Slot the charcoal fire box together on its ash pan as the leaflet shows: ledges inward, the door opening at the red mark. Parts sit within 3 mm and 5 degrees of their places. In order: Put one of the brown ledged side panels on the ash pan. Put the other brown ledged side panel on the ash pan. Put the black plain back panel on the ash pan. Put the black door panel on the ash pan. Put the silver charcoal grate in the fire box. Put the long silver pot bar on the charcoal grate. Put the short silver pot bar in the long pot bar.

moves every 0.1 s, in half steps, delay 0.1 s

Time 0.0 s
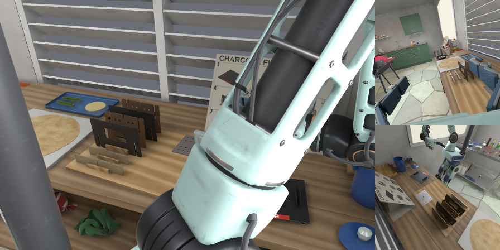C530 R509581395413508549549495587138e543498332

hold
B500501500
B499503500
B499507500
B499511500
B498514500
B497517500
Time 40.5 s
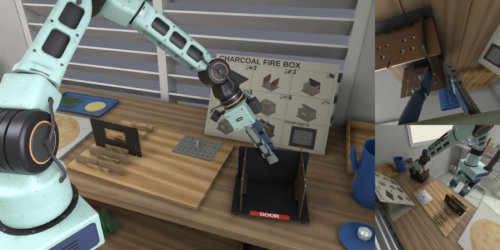C530 R554637441556581486522501598030e445526442

R494452502500500502500
R478434507502502506500
R457432515505502512500
R427456526507504522500
R406486536508506528500
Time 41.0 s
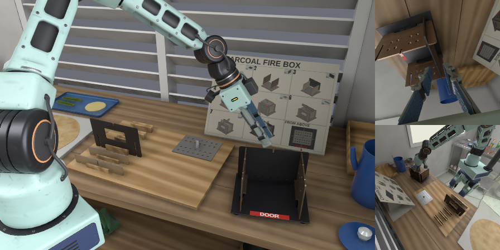C530 R544622444549587489523499597030e438514435

R396502540510506531500
R392506541510506531500
R394504539510506533500
R392504541512506533500
R396504540512506533500
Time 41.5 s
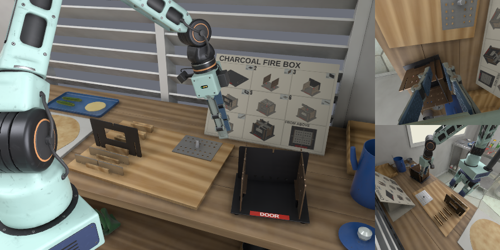C530 R513623456519598497530497595030e434506427

R392504541512506535500
R394504540512506535500e501488484
R396502540512506533500
R392502541512506533500
R394502541512506533500
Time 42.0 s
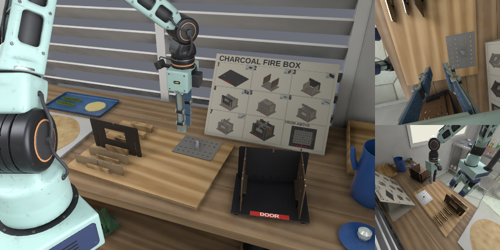C530 R488623466492600506535497593030e434502422

R396502538510506533500
R396502540510506533500
R396502540512506533500
R396502540512504533500
R402502538512504529500e500504506
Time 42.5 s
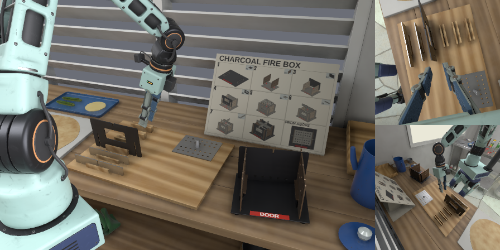C530 R459624476464592517541499591030e435501421

R412502533510506527500e498506508
R431500524507504522500e502504506
R457500517505502514500e504502504
R480500507e502502504
hold
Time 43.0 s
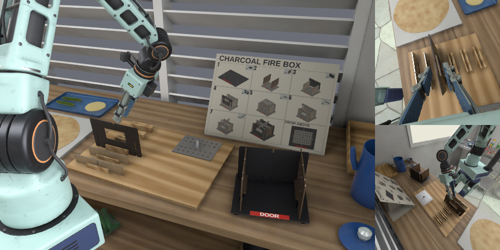C530 R444624482451584523543501590030e435502422

hold
R500504502
R492520506502500500500
R483536511
R477546511
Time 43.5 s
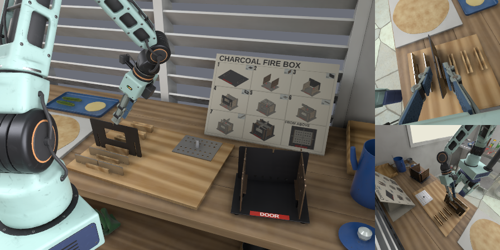C530 R442628483451584524543500590030e435504425

R475546512
R477540511
R483530509
R490516507
hold
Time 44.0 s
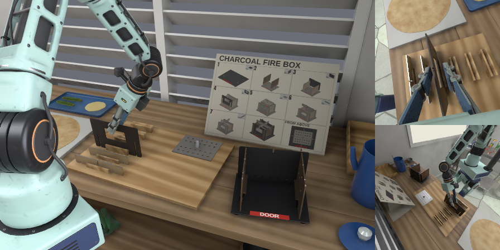C530 R437637486451584523543500590030e435509430

R500500500
R500500498502500500470
R500500500
hold
hold
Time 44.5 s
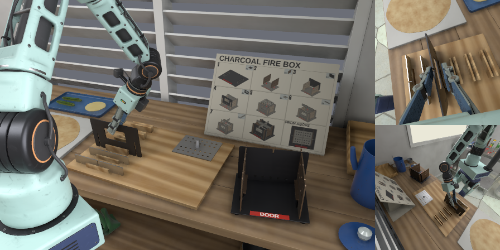C530 R437637486451584524543499590006e435509430

hold
hold
hold
hold
R500496500
R500474500
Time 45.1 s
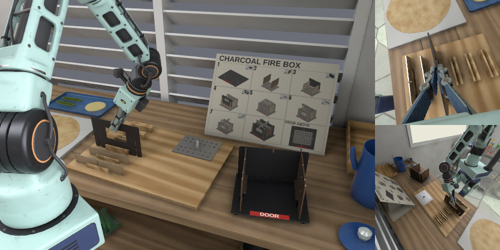C530 R437637486451584524543499590002e435508430

R502448498
R508420494500494498500
R515412487500486496500e483462457
R527432480500476492500e488478473
R534464474499468490500
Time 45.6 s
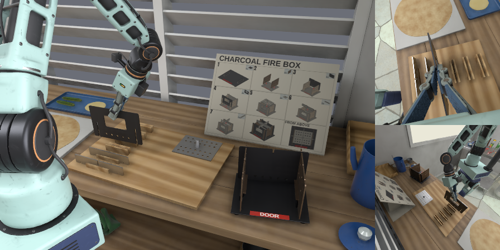C530 R439621484452585520537498593002e432500421

R540482472497464488500
R540486472499466488500
R540488472499466488500
R540488471499466488500
R540490472499464488500
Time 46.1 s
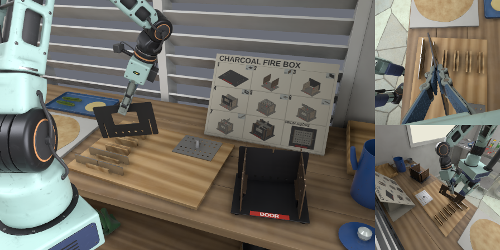C530 R450616476458591504505497600002e433500420

R542488471501464488500
R540488470501464490500
R540486470501464490500
R542488471501464490500
R542488471502464492500
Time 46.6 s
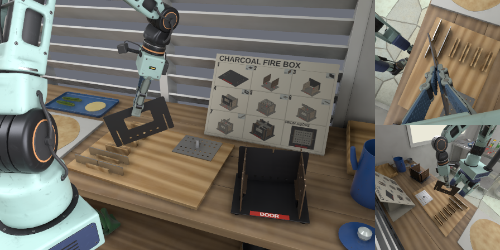C530 R461614469468595493471498596002e434499418

R542488469502464492500
R542486469502464492500
R540486470504464494500
R542488471504462496500
R542488471502462496500
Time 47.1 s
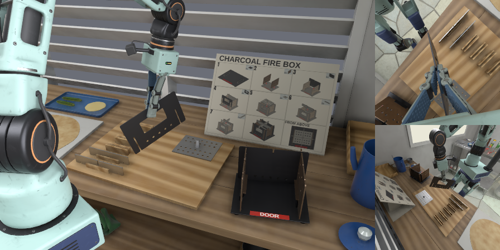C530 R472611460479597486440498580002e437497415

R542486471500464496500
R540486470500464498500e504496492
R542486469500462498500
R542486471500462498500
R542486471500464498500
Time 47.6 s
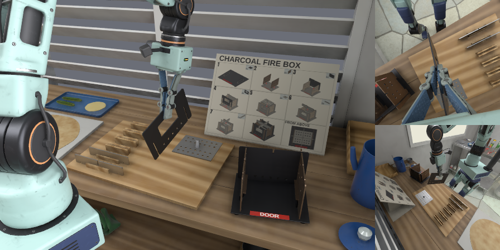C530 R484608452487597480415499553002e439496412

R542488469498464500500
R542488469498464500500
R542488471496462500500
R542486471496462498500
R540486472494464498500
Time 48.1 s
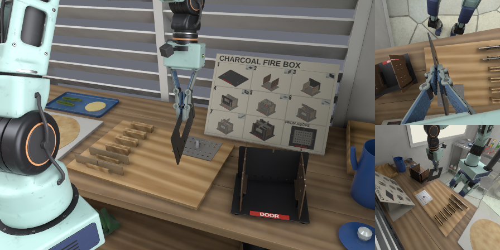C530 R495605444495597475402500520002e442495410

R540486470492464498500
R540488472490464499500
R540488472490464497500
R540486472490466497500
R540486472490466497500
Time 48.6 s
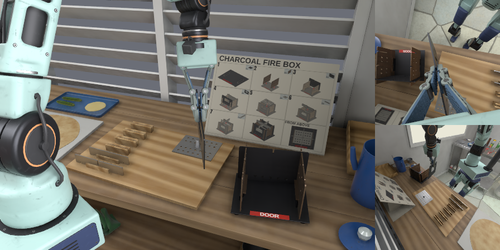C530 R508602436508594466401502483002e443495408

R540486471488466495500
R540488472486466495500
R538486474486464495500
R540486471488464495500
R540486472490464495500
